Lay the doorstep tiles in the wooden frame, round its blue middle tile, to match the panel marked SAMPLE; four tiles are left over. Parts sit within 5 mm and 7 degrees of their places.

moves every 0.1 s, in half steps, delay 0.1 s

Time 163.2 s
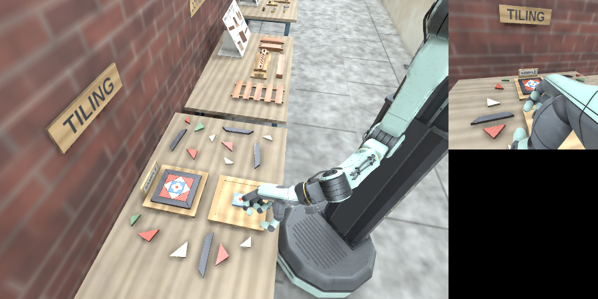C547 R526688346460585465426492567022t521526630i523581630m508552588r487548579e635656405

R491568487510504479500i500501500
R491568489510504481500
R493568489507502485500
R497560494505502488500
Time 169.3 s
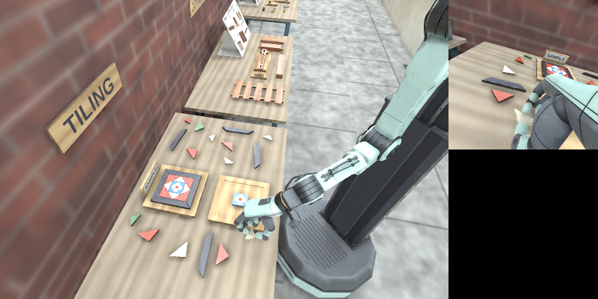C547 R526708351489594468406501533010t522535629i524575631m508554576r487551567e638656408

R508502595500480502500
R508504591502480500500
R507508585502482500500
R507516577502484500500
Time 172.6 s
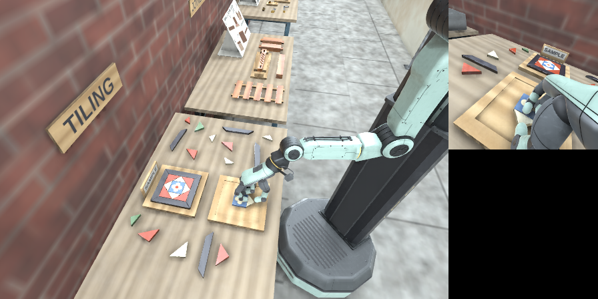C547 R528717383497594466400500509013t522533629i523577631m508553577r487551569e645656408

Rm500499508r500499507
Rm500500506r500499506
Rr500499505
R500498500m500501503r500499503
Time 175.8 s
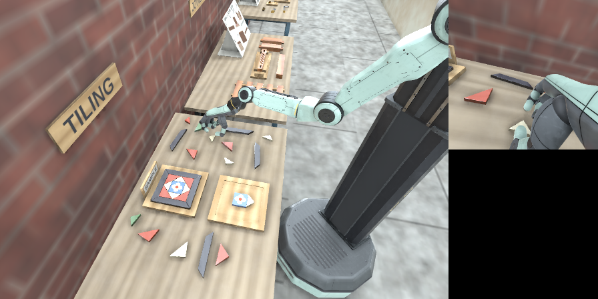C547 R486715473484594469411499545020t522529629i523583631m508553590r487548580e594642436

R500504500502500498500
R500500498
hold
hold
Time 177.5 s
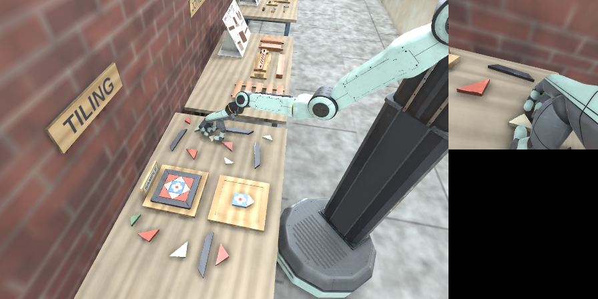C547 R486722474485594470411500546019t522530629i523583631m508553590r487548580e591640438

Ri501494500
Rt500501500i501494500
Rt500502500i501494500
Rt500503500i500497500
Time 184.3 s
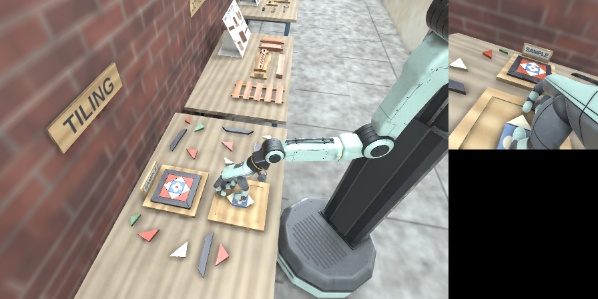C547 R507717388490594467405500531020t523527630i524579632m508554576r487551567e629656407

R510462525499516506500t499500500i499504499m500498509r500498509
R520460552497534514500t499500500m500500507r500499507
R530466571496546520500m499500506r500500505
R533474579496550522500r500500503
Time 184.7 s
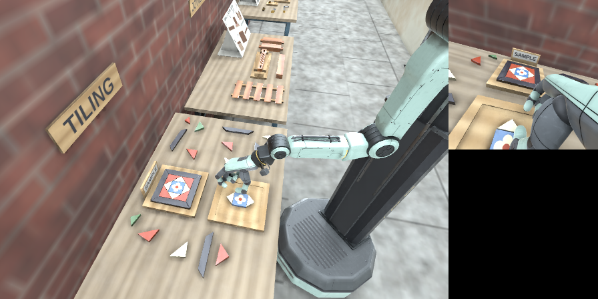C547 R509710394480593468410495543019t522529629i523583631m508552585r487549576e636656407

R533480581494550520500
R535486585494552518500r500500501
R537490589495556516500
R542494596495558512500
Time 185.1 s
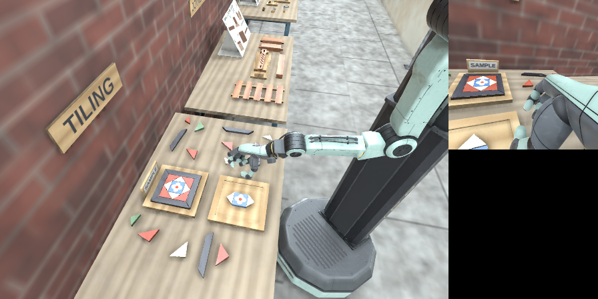C547 R517705415454586479438486577020t522529629i523584631m507552589r487549579e651655408

R549496603495562510500
R557500605494564505500
R561504604492564499500
R563508604493566493500
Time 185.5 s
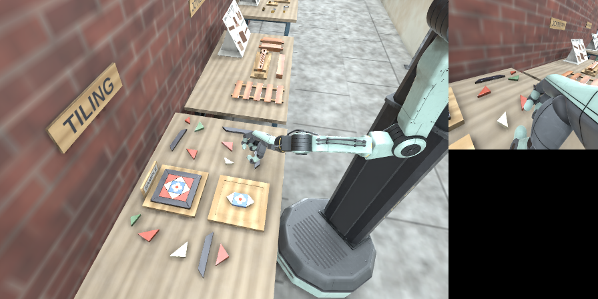C547 R528704439444583498480489597020t522529629i523584631m507552589r487549579e655655406

R566510600491566487500
R570516596487564483500
R572524595486564481500
R567532584488560481500
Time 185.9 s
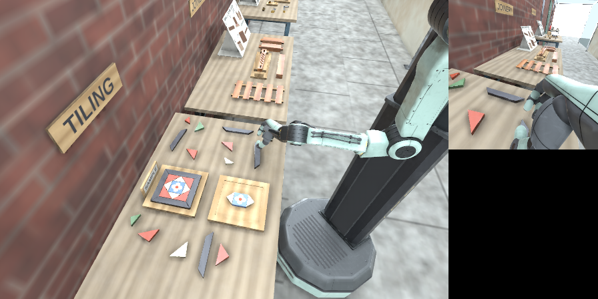C547 R543707461454588515527498596020t522529629i523584631m507552589r487549579e648656405

R554536567490550481500
R538536547491536485500
R524532528495522490500
R513522513499512494500
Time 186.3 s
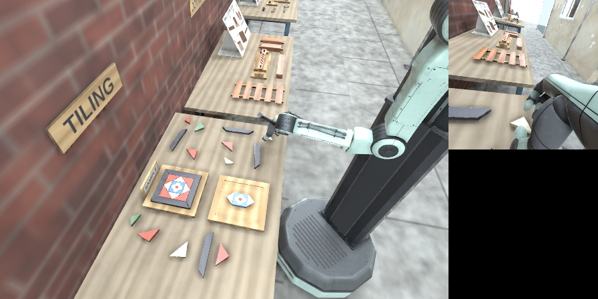C547 R554714474469593520555501584020t522529629i523584631m507552589r487549579e640656407

hold
R500502500
hold
hold
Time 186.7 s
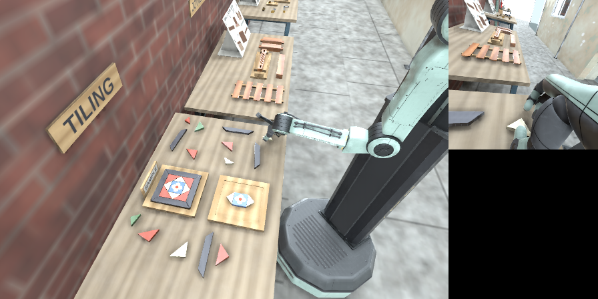C547 R556716475472594520559500581020t522529629i523584631m507552589r487549579e637656408

R500510500
R500520502
R500520502
R500518500
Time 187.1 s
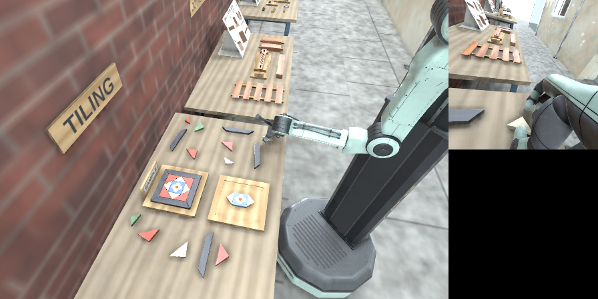C547 R556719475473594521559500581020t522529629i523584631m507552589r487549579e637656408

R500512500
R500508500
hold
hold
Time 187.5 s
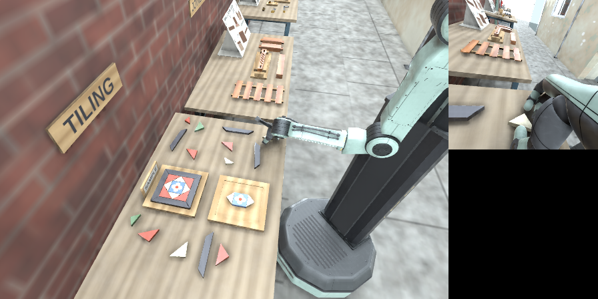C547 R556722475473594521559500581020t522529629i523584631m507552589r487549579e636656408

Rt500502500i500498500
Rt500505500i500495500
Ri500495500
Ri500494500
Rt500502500i501494500
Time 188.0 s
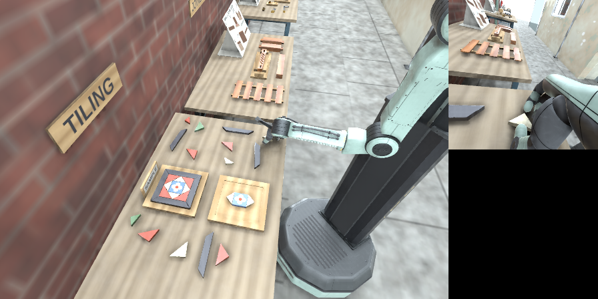C547 R556722475472594521559500581014t522533629i523580631m507552589r487549579e636656408

Ri501494500
Rt500502500i501494500
Rt500499499i500498499
Rt501502498i501497497m500500498r500500498
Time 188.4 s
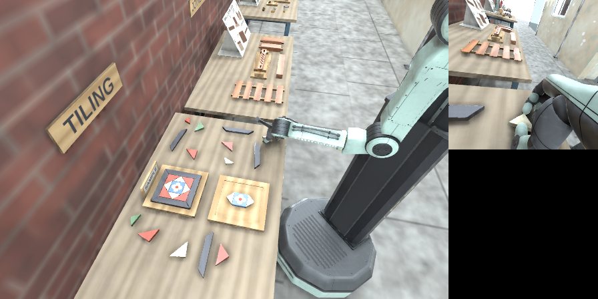C547 R556722475472594521559500581010t522534629i524574632m507552589r487549579e636656408

Rm501500496r500500496
Rt500505499i500496499
Ri500495499m500500496r500500496
Rt500505498m500500496r500500497
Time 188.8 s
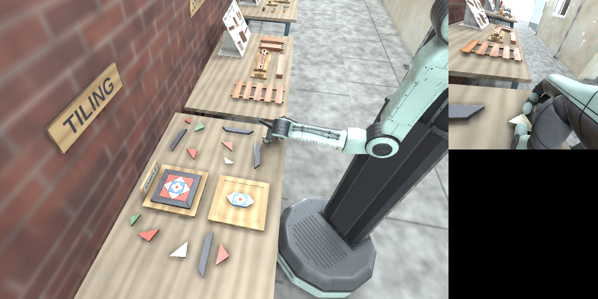C547 R556722475472594521559500581009t523535629i524574630m508552586r487549576e636656408

Ri501494498m500500496r500500497
Rt500506497i501493497m500500496r500501497
R500500500
R500484500m500500497r500501497
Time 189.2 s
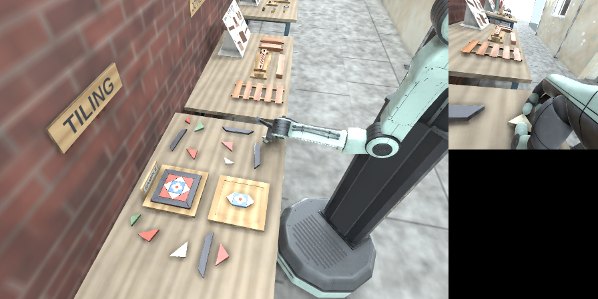C547 R556722475472594521559500581009t523535629i524574631m508552581r487549572e636656408

R498464496
R490452475500498500500t500506497m500501497r500501497
R476450448500494500500
R463462419500490500500
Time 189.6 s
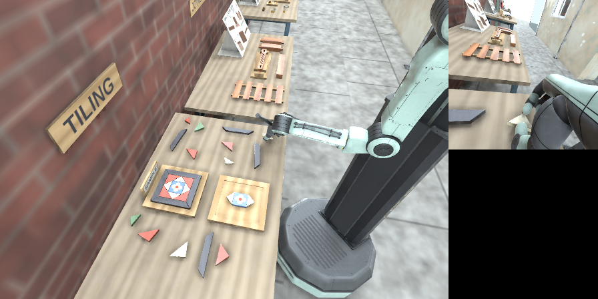C547 R554713472472594520558500581009t522535629i524574631m508553577r487550569e638656408

R455476398498488500500
R451490389498488500500
R449498387498486500500
R449500387498486500500
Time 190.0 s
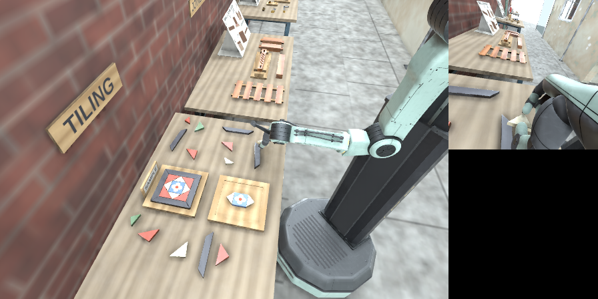C547 R545709452471594519552500585009t522535629i524574631m508553576r487551568e635656408

R449500389498486500500
R449502387498486500500
R449502387498486500500
R449504387496486500500
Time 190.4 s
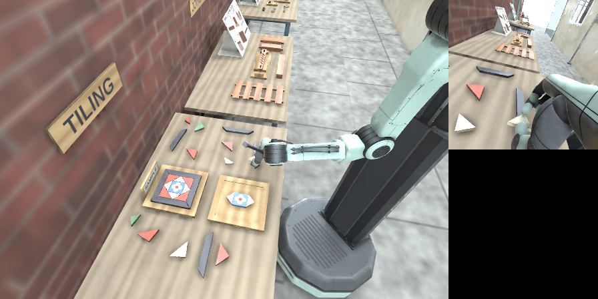C547 R533709424469594516542499591009t522535629i524574631m508553576r487551568e624655404

R449506389496488500500
R458510404498490500500
R466514425498490500500
R478518450498492500500
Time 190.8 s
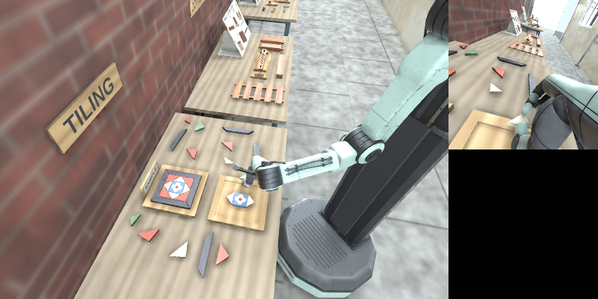C547 R524710404468594513535499594009t523535629i524574631m508553576r487551568e615653398

R488518473
R495512490
hold
hold
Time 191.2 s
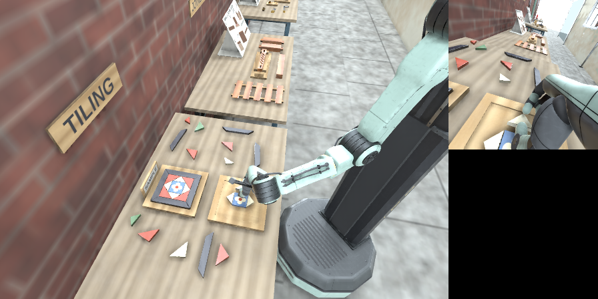C547 R521714397467594512532499595009t523535629i524574631m508553576r487551568e611652395

hold
R502502500498498500500
R502508500
R504510502
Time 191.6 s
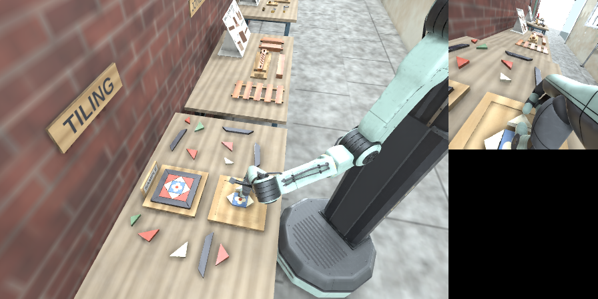C547 R521714397467594510531501595009t523535629i524574631m508553576r487551568e611652395

R502510502
R500510500
R498508498
R498506496
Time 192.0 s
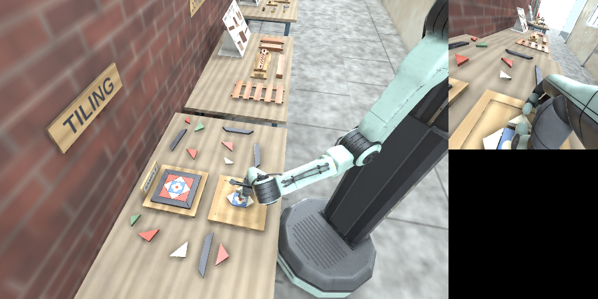C547 R521716397467594510531500595009t522535629i524574631m508553576r487551568e611652395

R501504494
R501502494
hold
R498500498
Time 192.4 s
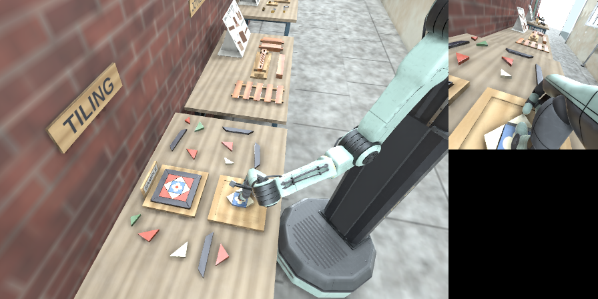C547 R521717396467594510531500595009t523535629i524574631m508553576r487551568e611652395

hold
R500502498
hold
hold
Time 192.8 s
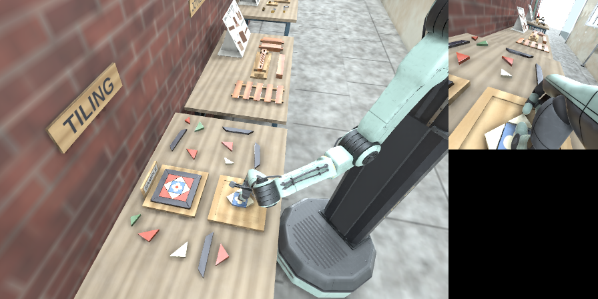C547 R521717396467594510531501595009t523535629i524574631m508553576r487551568e611652395

R500500500t500504498i501494497m500501500r500501500
Rt500501499i500498499m500501500r500501500
Rt500499500i500501500m500499500r500499500
Rm500499500r500499500
Rt500498500i500502500
Rt500498500
